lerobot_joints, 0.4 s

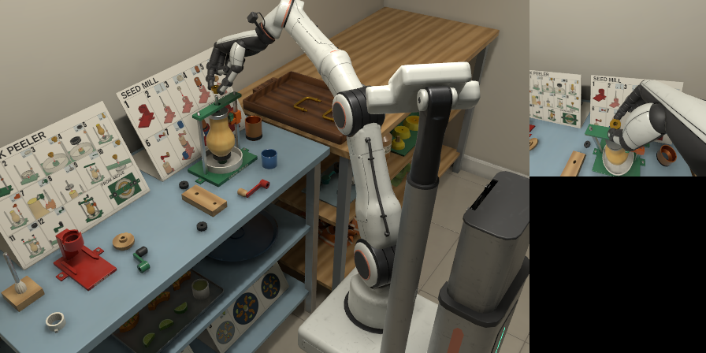R joints 29 22 60 18 90 -41, 703 -118 285, 4 58 -81, 100 -8 0, 9, tips 21 47 176, 22 90 178, 9 64 89, -14 61 80, -31 59 73. Torso joints 334. Base. Camera -325 853 985, 53 -60 -59, -77 -64 -4
{"j1.pos": 28.9, "j2.pos": 21.6, "j3.pos": 60.1, "j4.pos": 17.7, "j5.pos": 89.6, "j6.pos": -41.3, "grip.pos": 6, "thumb_x.pos": 21.3, "thumb_y.pos": 46.7, "thumb_z.pos": 176.4, "index_x.pos": 21.7, "index_y.pos": 89.5, "index_z.pos": 177.6, "middle_x.pos": 9.1, "middle_y.pos": 64.0, "middle_z.pos": 88.7, "ring_x.pos": -14.2, "ring_y.pos": 61.1, "ring_z.pos": 79.7, "little_x.pos": -31.3, "little_y.pos": 59.3, "little_z.pos": 72.5, "t1.pos": 334.4, "forward.pos": 0.0, "left.pos": 0.0, "turn_left.pos": 0.0}

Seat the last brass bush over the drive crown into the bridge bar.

{"j1.pos": 28.6, "j2.pos": 21.2, "j3.pos": 60.8, "j4.pos": 17.5, "j5.pos": 88.5, "j6.pos": -40.7, "grip.pos": 0, "thumb_x.pos": 23.3, "thumb_y.pos": 51.7, "thumb_z.pos": 175.4, "index_x.pos": 22.6, "index_y.pos": 83.8, "index_z.pos": 176.7, "middle_x.pos": 9.1, "middle_y.pos": 63.0, "middle_z.pos": 91.8, "ring_x.pos": -14.2, "ring_y.pos": 60.0, "ring_z.pos": 81.8, "little_x.pos": -30.3, "little_y.pos": 58.3, "little_z.pos": 73.5, "t1.pos": 334.5, "forward.pos": 0.0, "left.pos": 0.0, "turn_left.pos": 0.0}
